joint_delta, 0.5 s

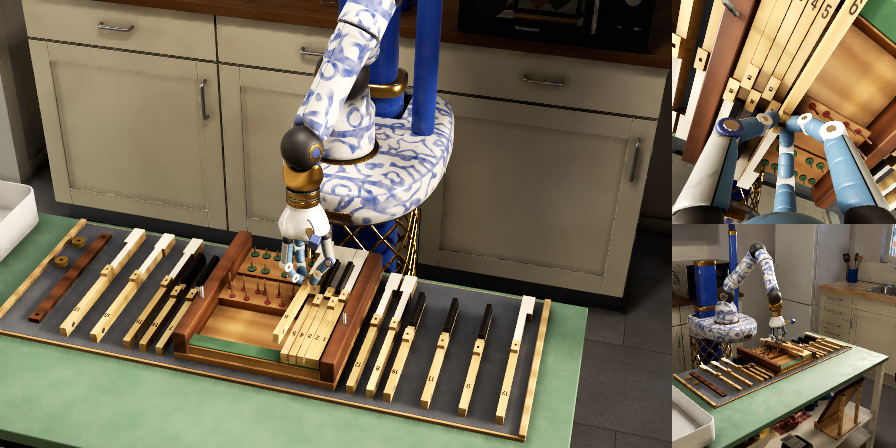R joints -42 33 -44 118 43 37 60, 487 51 98, 12 5 -99, -1 -100 -5, 5, tips 0 -14 146, 5 7 143, -5 7 143. Torso joints 520. Base. Camera 1909 507 1197, -80 -23 -55, -27 96 1

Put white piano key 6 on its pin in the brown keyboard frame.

R508508510502513490489501t500520489i483486485m516487487 B500500500
